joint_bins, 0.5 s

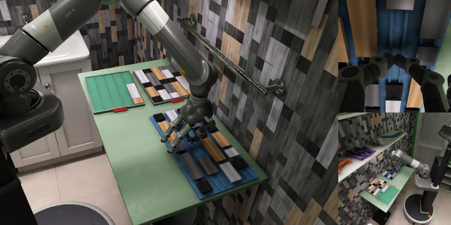R joints 2 57 -47 99 38 59 113, 517 -333 50, 0 0 -100, -93 37 0, 0, tips 0 -12 176, 30 110 168, 0 8 178, -30 110 168. Torso joints 824. Base. Camera -162 -827 818, 58 53 -62, 70 -72 3

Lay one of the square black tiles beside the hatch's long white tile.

129 131 131 132 135 121 126 0 128 127 129 128 128 128 128 128 128 128 128 128 128 128 128 128
